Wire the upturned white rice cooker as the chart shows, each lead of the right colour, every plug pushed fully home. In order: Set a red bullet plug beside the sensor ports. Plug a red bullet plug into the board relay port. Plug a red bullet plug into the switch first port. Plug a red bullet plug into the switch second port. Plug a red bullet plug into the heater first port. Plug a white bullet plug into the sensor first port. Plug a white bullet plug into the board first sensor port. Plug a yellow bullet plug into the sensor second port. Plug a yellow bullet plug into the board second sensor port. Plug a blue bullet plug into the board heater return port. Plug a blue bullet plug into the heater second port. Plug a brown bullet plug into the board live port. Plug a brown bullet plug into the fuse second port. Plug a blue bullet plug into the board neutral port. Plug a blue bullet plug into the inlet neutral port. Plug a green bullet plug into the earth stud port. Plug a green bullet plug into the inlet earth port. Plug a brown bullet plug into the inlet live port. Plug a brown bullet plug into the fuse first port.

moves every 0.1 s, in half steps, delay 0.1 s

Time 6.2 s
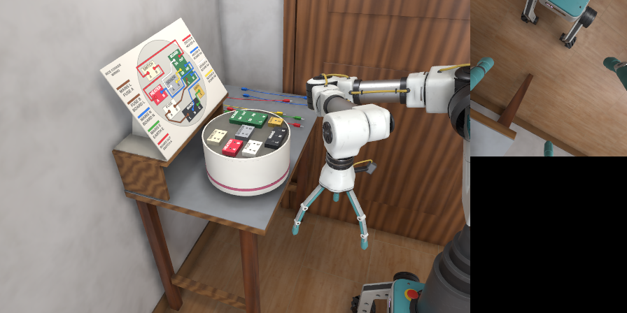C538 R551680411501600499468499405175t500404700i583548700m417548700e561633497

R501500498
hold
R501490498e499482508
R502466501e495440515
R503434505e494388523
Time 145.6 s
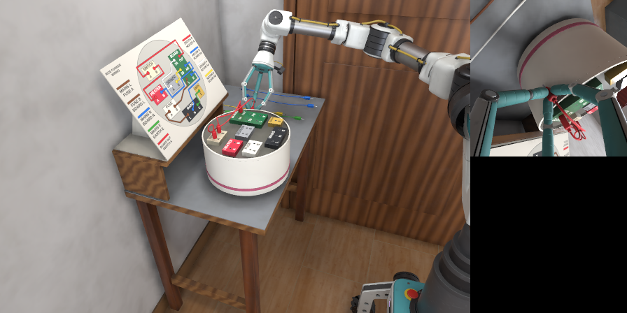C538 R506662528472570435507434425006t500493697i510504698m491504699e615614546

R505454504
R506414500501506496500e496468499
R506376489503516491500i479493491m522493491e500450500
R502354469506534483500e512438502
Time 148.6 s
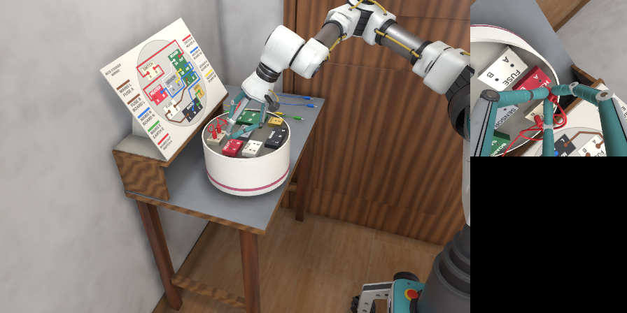C538 R490645466451587502413451504006t500494697i510505698m491505699e589587529

R500514500499500496500t500504499
R500516500
R501514498
R501512498i477495490
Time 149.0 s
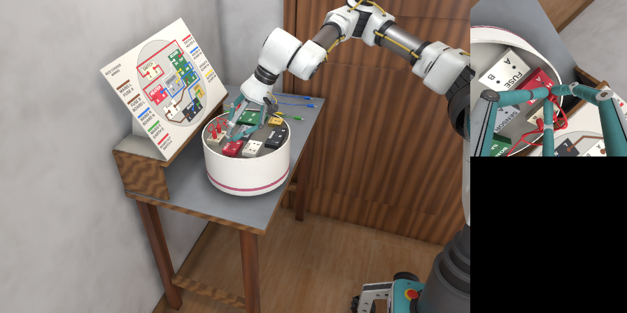C538 R490648467453588502412453504006t500493698i510505698m491505699e588588529

R501510498
R501510498m524495490
R501508498
R503508499
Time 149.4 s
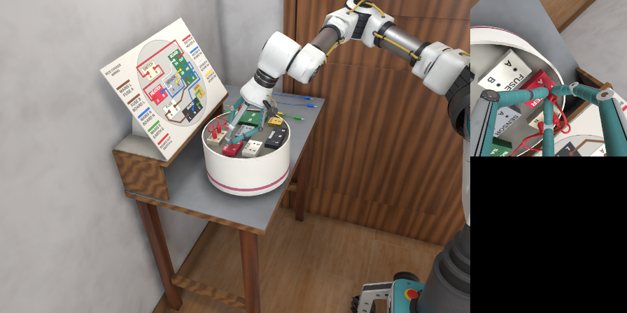C538 R490650467453588502412453504006t500493698i510505698m491505699e588589529

hold
Rt500503499
Rm524495490
hold
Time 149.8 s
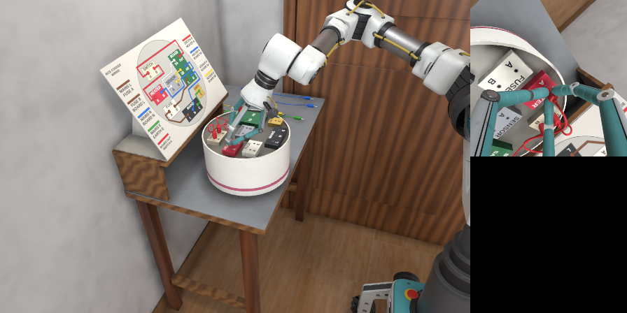C538 R490651467453588502412453504006t500494698i510506698m491506699e588590529

hold
R503500499t500509496i467489484m533490484
R503502499t500510496i466488484m535489483
R504506499t500510496i465488483m535489482
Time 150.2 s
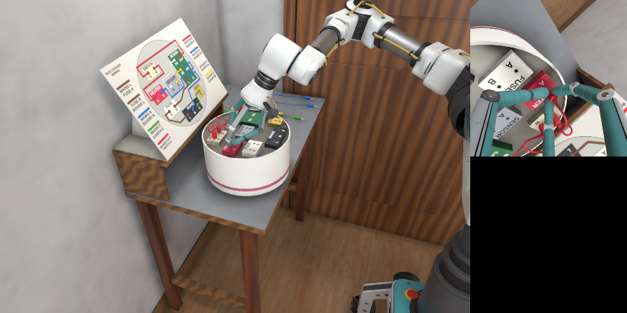C538 R490651467453588502412453504006t500494697i510506698m491505699e588590529

R504510499t500511496i463487482m537487481
R504512499i464488483
R503516499t500511496m537488481
R503518499t500510496i465488483m536489482
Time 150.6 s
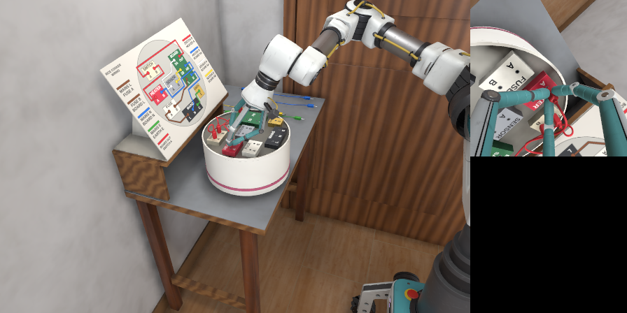C538 R490651467452588502412452504005t500496697i510506698m491505698e589591530

R503520499t500509497m535489483
Rt500508497i466489484m534489483
R502516501
Rt500507498
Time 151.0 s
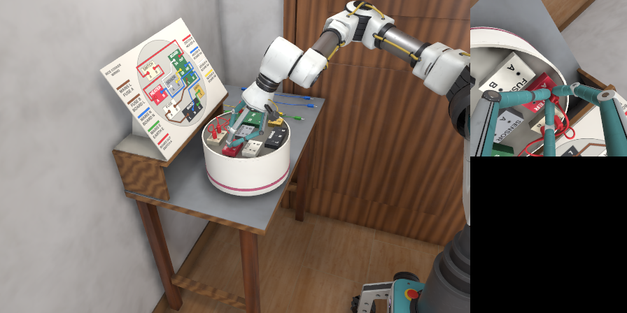C538 R491653467452588502412452504005t500497696i510507698m491507698e589592530

hold
Rt500506498
Ri466489484m534489484
R504506501t500503499i482494493m518494493
R506502502t500501500i500500501m500500501
R506500502t500499500i501500500m499500500
Rt500498500m499500500
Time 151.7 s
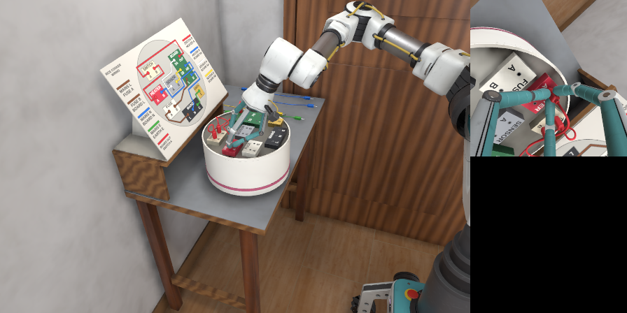C538 R491653467452588502412452504007t500497697i511508698m491508699e589592530

R502492501t500497500i500500499m498501499
R501482498t500497500i500501499e503488499
R501472498t500490501i503502499m495502500
R501462498t500489502i504503500m496501501
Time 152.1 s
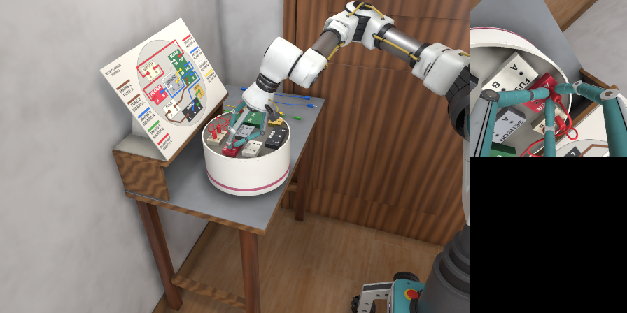C538 R491653467453588502412453504012t500494697i515509699m489508698e589591530

R501466496i504502501m496501501
R501476496t500496501i501500501m498500501
R501490496t500498501i499499501
Ri498498500
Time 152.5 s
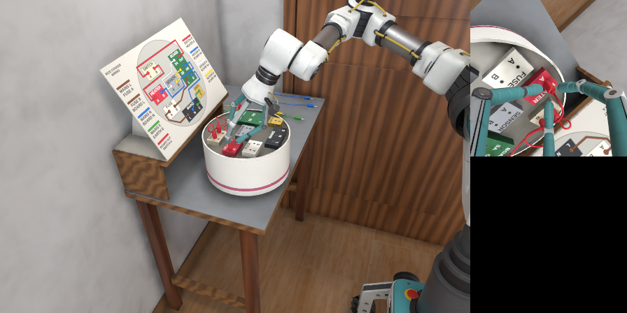C538 R491648467453588502412453504026t500483699i519511699m484510699e589588529

hold
hold
R507468498
R515434499
R521390501501502498500
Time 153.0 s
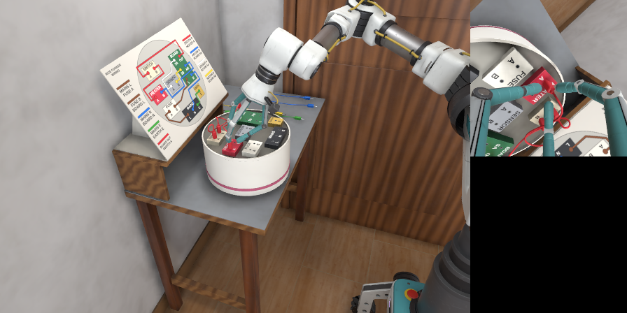C538 R491647467453588502412453504025t500481699i517510699m484509700e589588529

R527364509498502493500
R537366536494502487500e536440499
R552386566491502482500
R566424605489504477500
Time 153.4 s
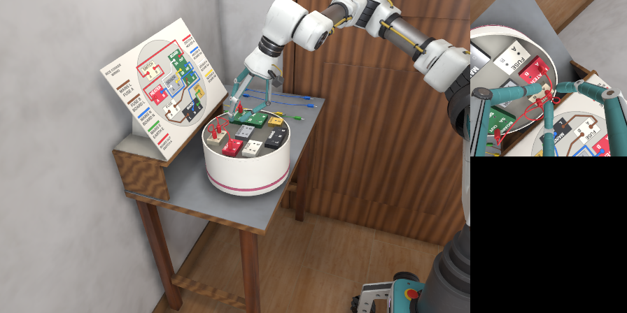C538 R495628469455590501411455505025t500481699i517510699m484509700e593580529

R572458630486504472500
R574482645486504468500
R574490649484506465500e556520536
R577496648485506463500e552514528
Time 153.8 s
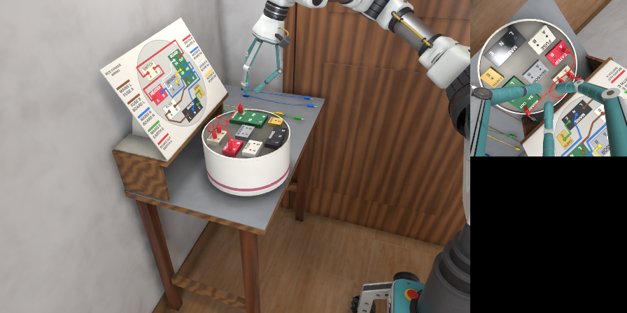C538 R507619489468595495405469510025t500481699i517509699m484509700e604579535

R579500649486506461500
R577504646486506459500
R578512644486506459500e516508510
R573536634487508458500e510492501
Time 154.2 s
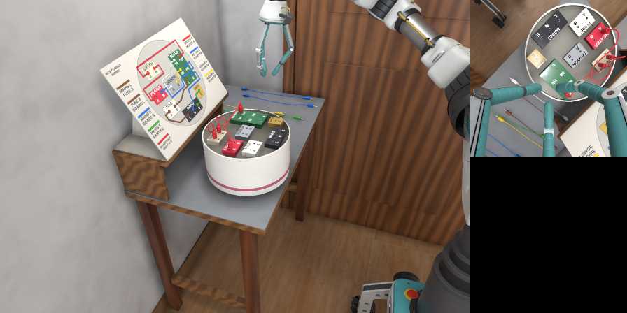C538 R521619513489598487402491515025t500481699i517509699m484509700e612581539

R564566617487508458500e508484494
R544604576488508460500e483500494
R521634537490506461500t500497500i502501500m497501500e456524492
R504658508491506463500t500491500i507504500m492504500e440546490
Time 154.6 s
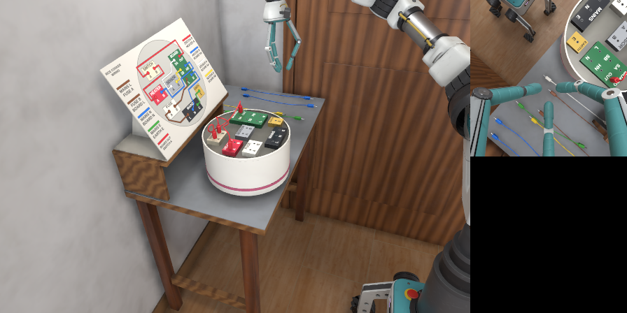C538 R533626531508597479403513519025t500481699i517509699m484509700e614580539

R494668494493504464500t500489500i509506500m490506500
R490670486494504468500i507504500
R489668482495504471500m497502500
R485654476495504477500e422574474
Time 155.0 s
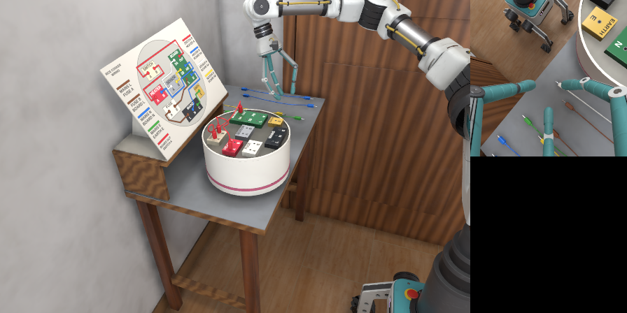C538 R535654533530591472409537520047t500470700i525515699m474515700e603588537

R484630473498502482500e430564470
R485598476499502489500e446550473
R487570481
R493540489
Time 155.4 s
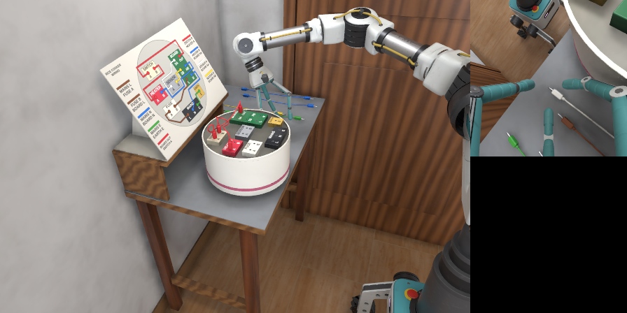C538 R533677530541586469415548520048t500470700i526515699m474515700e592599533

R498518493
Ri501501500
hold
Ri502501500
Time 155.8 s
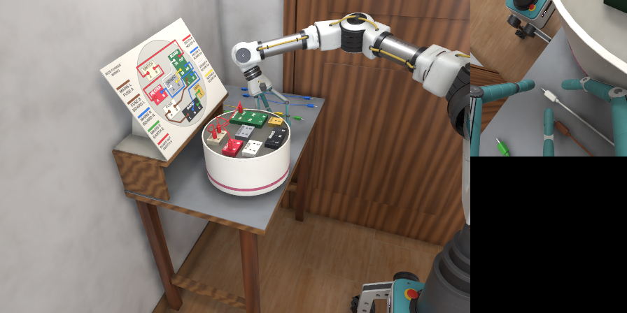C538 R532683529541586468415548521047t500470700i525514699m474515700e590601533

hold
R503502497t500506500i496498500m505497500
R508508501t500511500i491495500m510494500
R516520503501496498500t500502499i497498499m503498499
R521532507501496498500t500506498i491495498m508495497
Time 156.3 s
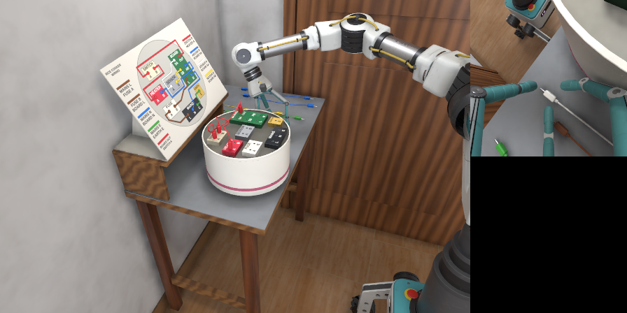C538 R532684529541586468415548521036t500476700i521512699m479512700e590602533

R521538507t500511497i487492496m513492496
R517540506t500502501i498499501m502499501
R512532502t500500502i502501502m499501502
R509524499t500499501i501501501m499501501
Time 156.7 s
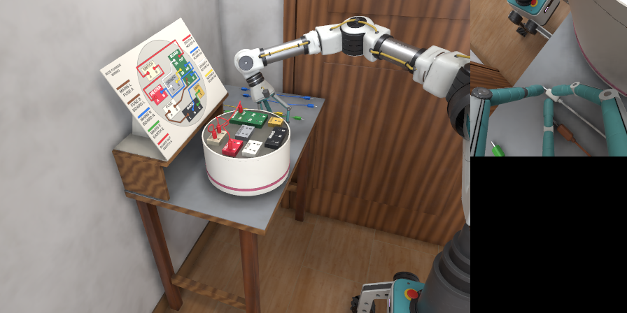C538 R535689530542585469415549520013t500485697i510506697m489506697e591605534

R505514497t500506498i492495498m508496498
R503510497t500503501i497499501m503499501
Rt500502501i503502501m497502501
Rt500502501i503503501
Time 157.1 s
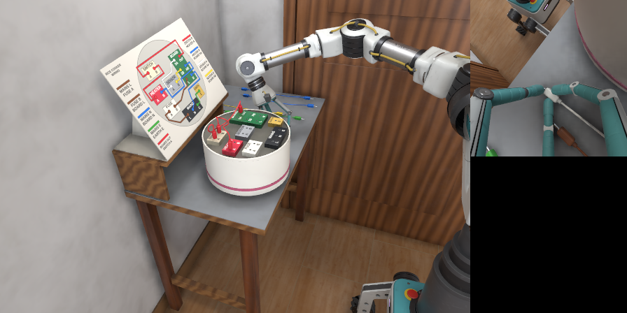C538 R536694531542585469415549520013t500486698i511505698m489506698e592606535

Rt500501500i498499500m502500500
R501498498t500505498i491495497m507496498
Rt500508497i486492496m512494497
Ri488494496m511494496
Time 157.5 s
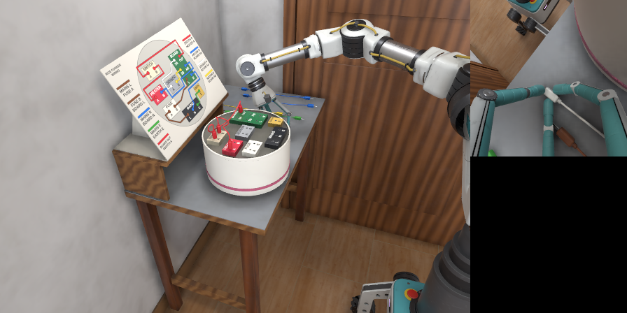C538 R536694531542585469415549520014t500487699i512507699m489506699e592607535

R503496499m512496496
R503492499i488496496
R501480498e489492494
R496462499i487496495m513496495
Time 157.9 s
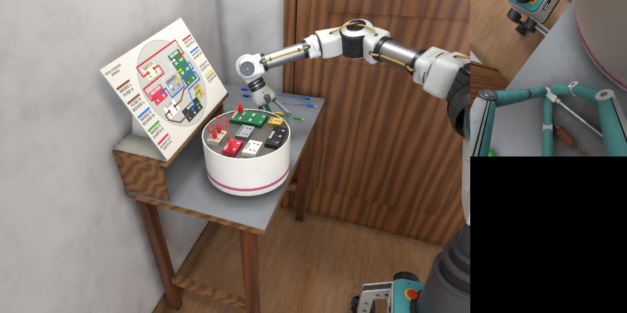C538 R536694531542585469415549520008t500491698i510504699m490504698e592607534

R492442497
R490426499
R492430497t500505498i486496495m514496495
hold
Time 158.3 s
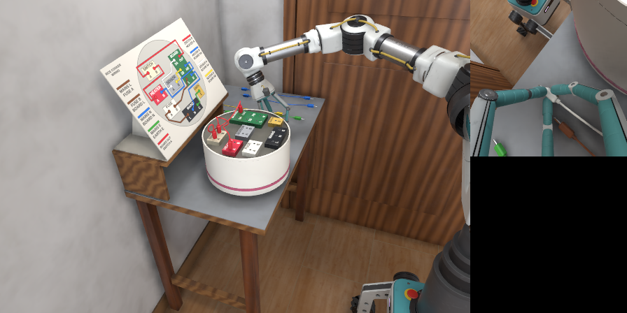C538 R534687531542586469415549520008t500491698i510504699m490504698e591603534

R499478497m514497495
hold
hold
hold
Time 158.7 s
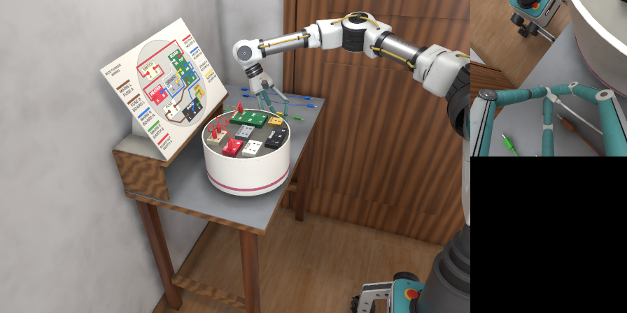C538 R534681531542586469415549520008t500491698i510505699m490504698e591601534

R495488496508502503500t500506498i484495494m516496494
R486478497519504506500t500507498i482495493m518495493
R475462498534510511500
R464450501545514517500e511450498
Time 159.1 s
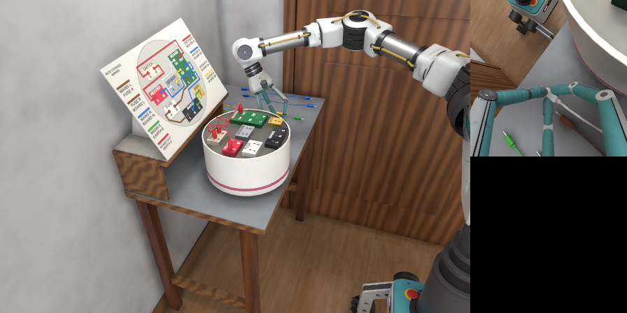C538 R532680531540588474414546524008t500491698i510505699m490504698e592600534

R453438503551518524500e513438494
R442426504552520526500i482495493m519495493e503438486
R433412505553520531500t500506498
R430402506552520532500
